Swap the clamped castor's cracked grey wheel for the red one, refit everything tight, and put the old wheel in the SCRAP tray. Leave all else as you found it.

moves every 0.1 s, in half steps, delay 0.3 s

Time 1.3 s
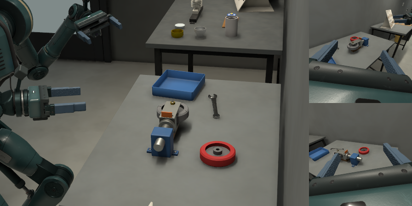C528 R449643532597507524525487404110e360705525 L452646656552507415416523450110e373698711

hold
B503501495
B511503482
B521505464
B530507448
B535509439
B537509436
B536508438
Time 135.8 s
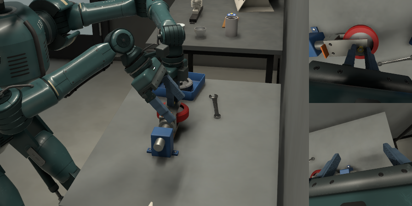C528 R508651529563576485477500403110e413634499 L506682596500600500540500592022e487624669

L500500500500388500500
L500500500500388500500e498490499
L500500500500386500500
L500500500500386500500
L500500500501388498500
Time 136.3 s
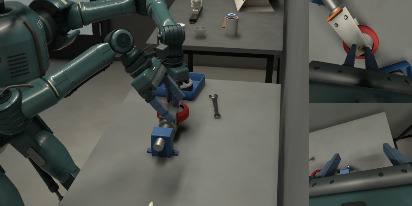C528 R508651529563576485477500403110e413634499 L506682596500600500441500581022e487622669

L500500500503388499500
L500500500500388500500e498488499
L500500500500386500500
L500500500500388500500
L500500500500388500500
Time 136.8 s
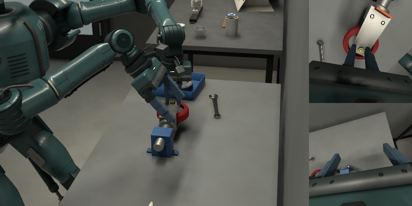C528 R508651529563576485477500403110e413634499 L506682596500600500401500489022e487621668

L500500500500386500500e497484497
L500500500502386501500
L500498500503388499500
L500500500503388499500
L500500500500388500500
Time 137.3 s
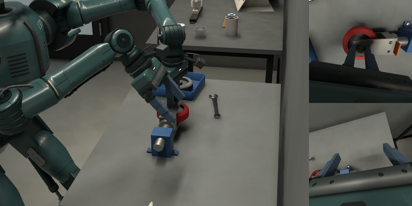C528 R508651529563576485477500403110e413634499 L506682596500600500459499409022e486617668

L500500500500390500500
L500500500500404500500
L500500500500424500500
L500500500500444500500
L500500500500460500477
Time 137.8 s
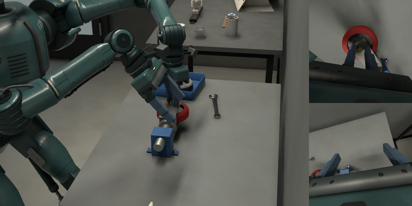C528 R508651529563576485477500403110e413634499 L506682596500600500557500418022e486615668

L500500500500478500500
L500500500500496500500
L503500499500524500500e499494497
L503500499500554500500
L503500499500584500500
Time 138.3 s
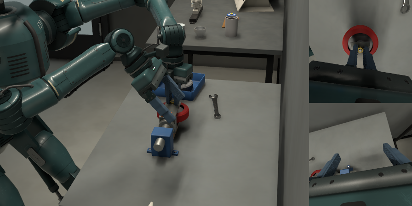C528 R508651529563576485477500403110e413634499 L506682596500600500589500454013e486614668

L503500499498604499500
L503500499498614499500
L503500499500616500500
L503500499500614500500
L503500499498614499500e501506503
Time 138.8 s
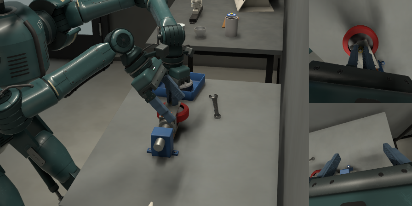C528 R508651529563576485477500403110e413634499 L506682596500600500551500414012e486615668

L503500499498616499500
L503500499498616499500
L503500499499616502500
L503500499499614502500
L503500499498614499500e500506504
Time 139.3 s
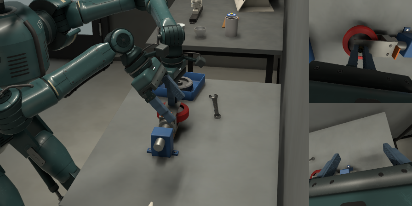C528 R508651529563576485477500403110e413634499 L506682596500600500451500413012e486618668

L503500499498616499500
L503500499497616501500
L503500499497614501500
L503500499497614501500e500502500
L503500499500614500500
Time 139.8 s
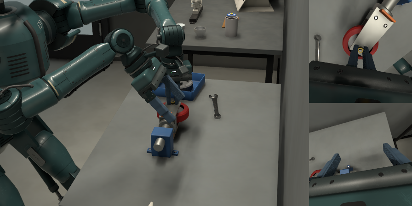C528 R508651529563576485477500403110e413634499 L506682596500600501400500499012e487620668

L503500499500614500500
L503500499500616500500
L503500499498616499500
L503500499497616501500
L503500499499616502500e501502498
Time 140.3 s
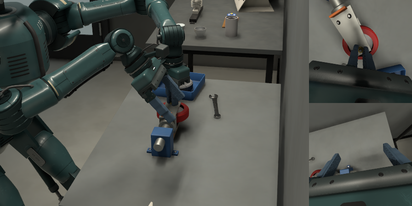C528 R508651529563576485477500403110e413634499 L506682596500600500448500586012e487622669

L503500499500612500500
L503500499498598499500
L503500499498580499500
L503500499498558499500
L503500499500540500500
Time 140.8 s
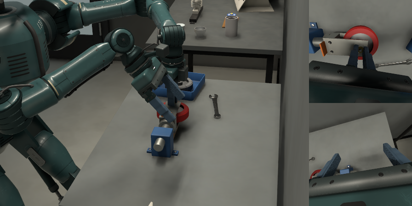C528 R508651529563576485477500403110e413634499 L506682596500600500548500588012e487624669

L503500499500522500500
hold
hold
L503500499498500499510
L503500499498492499500
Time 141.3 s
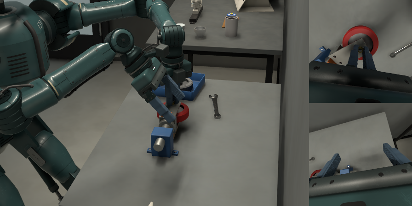C528 R508651529563576485477500403110e413634499 L506682596500600501583500556012e487625669

L501500498500470500500
L500500500500446500500
L500500500501418498500e499488497
L500500500501398498500
L500500500500390500500
